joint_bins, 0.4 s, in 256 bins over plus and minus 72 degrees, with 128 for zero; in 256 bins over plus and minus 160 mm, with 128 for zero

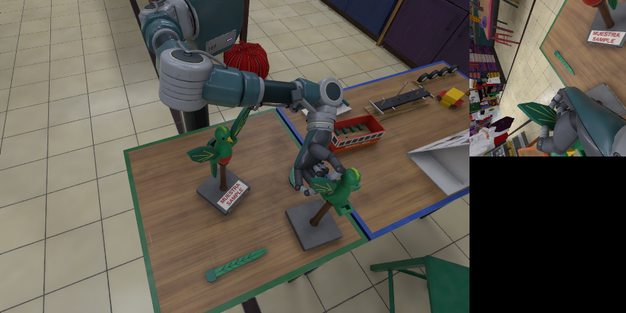R joints 102 25 -110 90 -136 99 70, 687 -177 289, 91 -40 0, -24 -55 -80, 23, tips 16 21 106, 17 72 107, 6 45 63, -10 42 56, -22 42 51. Torso joints 703. Base. Camera 730 -495 748, -41 40 -81, 67 74 3

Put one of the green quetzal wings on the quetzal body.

126 129 128 129 127 126 132 19 128 128 128 128 128 128 128 128 128 128 128 128 128 128 128 128 128 128 128
